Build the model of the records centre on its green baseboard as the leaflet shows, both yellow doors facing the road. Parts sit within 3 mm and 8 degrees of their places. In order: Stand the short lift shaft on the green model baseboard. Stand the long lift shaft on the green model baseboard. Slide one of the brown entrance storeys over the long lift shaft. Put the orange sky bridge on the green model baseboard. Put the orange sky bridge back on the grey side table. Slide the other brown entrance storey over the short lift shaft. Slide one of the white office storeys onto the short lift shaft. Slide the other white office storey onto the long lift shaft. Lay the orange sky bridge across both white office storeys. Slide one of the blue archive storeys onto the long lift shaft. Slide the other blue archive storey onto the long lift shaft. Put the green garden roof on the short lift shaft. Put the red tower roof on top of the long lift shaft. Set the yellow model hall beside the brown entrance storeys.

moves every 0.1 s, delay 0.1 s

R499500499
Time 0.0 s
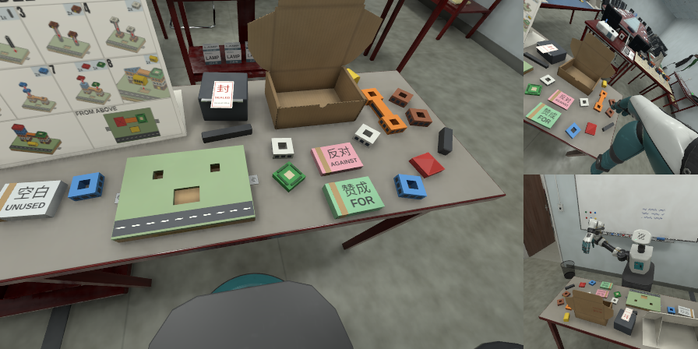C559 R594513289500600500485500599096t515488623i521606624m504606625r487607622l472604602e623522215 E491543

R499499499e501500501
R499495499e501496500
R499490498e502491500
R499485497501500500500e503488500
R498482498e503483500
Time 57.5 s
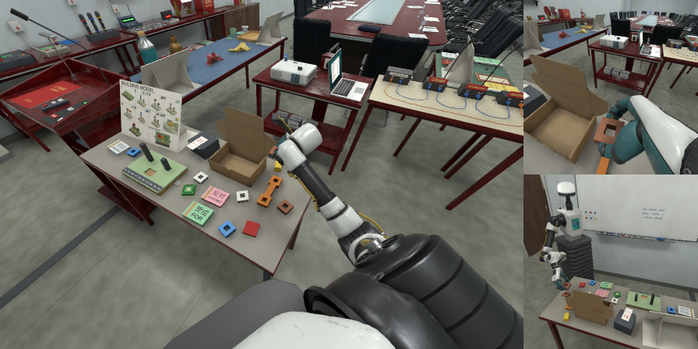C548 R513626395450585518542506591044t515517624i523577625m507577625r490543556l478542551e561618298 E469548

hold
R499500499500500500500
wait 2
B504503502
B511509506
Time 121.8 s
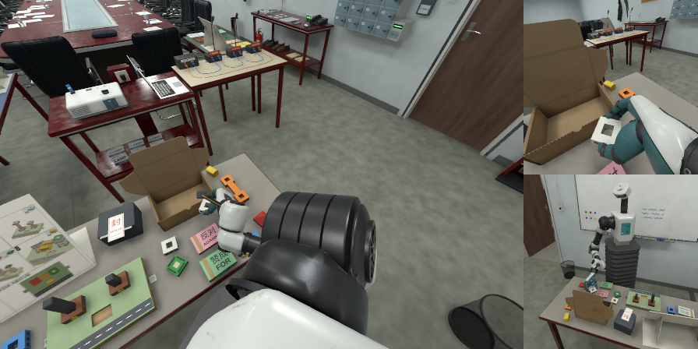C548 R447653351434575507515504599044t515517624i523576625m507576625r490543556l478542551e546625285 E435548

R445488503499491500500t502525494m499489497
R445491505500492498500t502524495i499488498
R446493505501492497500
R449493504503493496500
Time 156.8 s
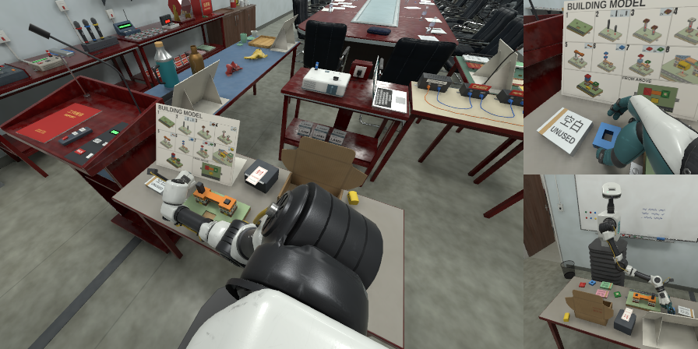C548 R407668387444580522537499593062t515508624i524585625m507585625r490541566l479539559e485622302 E435548

hold
hold
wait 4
R498508499
R496516500499500501500
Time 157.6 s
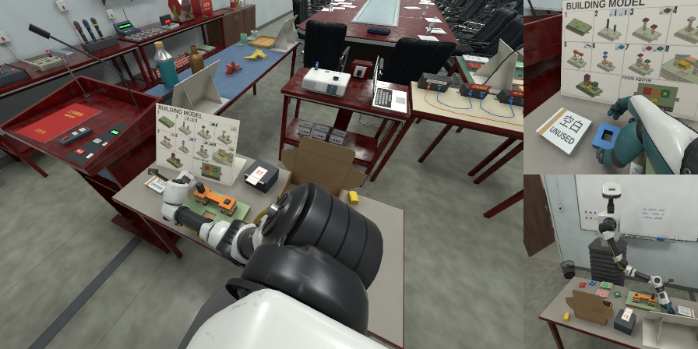C548 R407669387444580523537499593062t515508624i524585625m507585625r490541566l479539559e485622302 E435548

R496517500
R498513500
R499507499
R500503499
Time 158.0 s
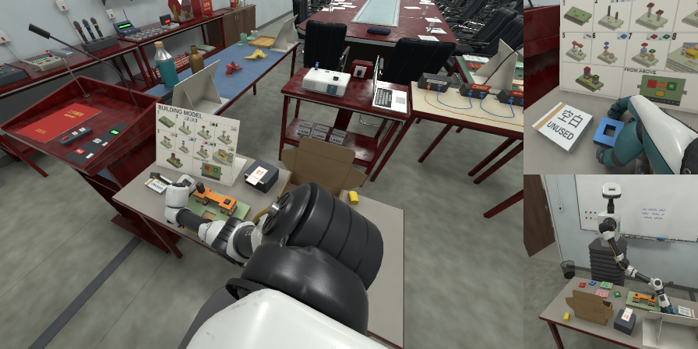C548 R405675388443580522537501593062t515508624i524585625m507585625r490541566l479539559e483621303 E435548

Rt500500501
Rt500508501i500493500m499495501
Rt500513500i500487500m499488501
Ri500489500
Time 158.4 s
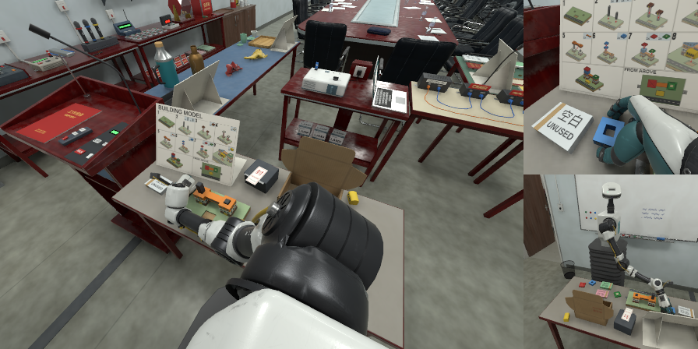C548 R405675388444579522537500593055t515512625i524581625m507584625r490541566l479539559e482620303 E435548

Rt501503500i500499500m499497500
Rt502517497i499493499m499495498r500500498l500501499
Rt503532491i498485497m499488496r500500497l501500497
R500501498t504537488i498480496m499484495l501501497
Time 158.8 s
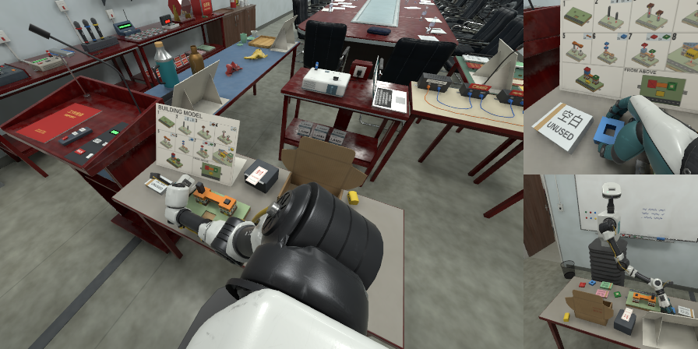C548 R405675388443579522537500593045t515518624i524578625m507579625r490541564l478539558e482620303 E435548

R500495498t504535489r500500497
R500488498t504537487i498476494m499480494r500500497l501500498
R500481499t504535489i498477495m500481495l500500498
R500478500t503532490i499479495m500483495r500500497l500500498
